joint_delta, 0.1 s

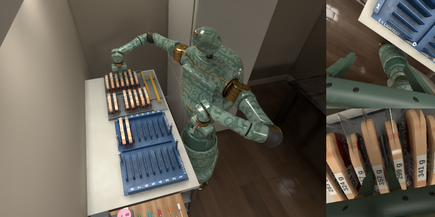R joints 96 90 -105 86 -116 90 -100, 359 -601 81, -1 0 -100, -94 35 1, 26. L joints 112 68 -90 131 145 -120 105, 343 276 245, 0 0 -100, 0 -100 0, 110. Torso joints 370. Base. Camera 863 689 1131, -40 -56 -72, -82 58 0

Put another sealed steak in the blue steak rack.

R499499500499501499500492 B500500500
